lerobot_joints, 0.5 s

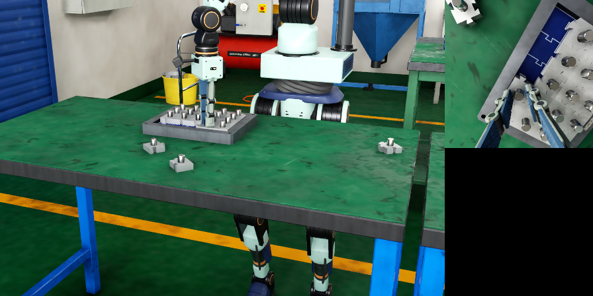R joints 4 34 -21 119 24 30 1, 418 -158 56, 1 0 -100, -70 -72 0, 27. Torso joints 406. Base. Camera 1763 445 480, -87 -36 -33, -38 92 0
{"j1.pos": 4.1, "j2.pos": 34.1, "j3.pos": -21.2, "j4.pos": 119.5, "j5.pos": 23.8, "j6.pos": 30.0, "j7.pos": 1.5, "grip.pos": 20, "t1.pos": 406.2, "forward.pos": 0.0, "left.pos": 0.0, "turn_left.pos": 0.0}

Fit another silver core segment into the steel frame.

{"j1.pos": 3.0, "j2.pos": 32.9, "j3.pos": -23.2, "j4.pos": 115.5, "j5.pos": 21.6, "j6.pos": 35.9, "j7.pos": 3.5, "grip.pos": 27, "t1.pos": 406.0, "forward.pos": 0.0, "left.pos": 0.1, "turn_left.pos": 0.0}
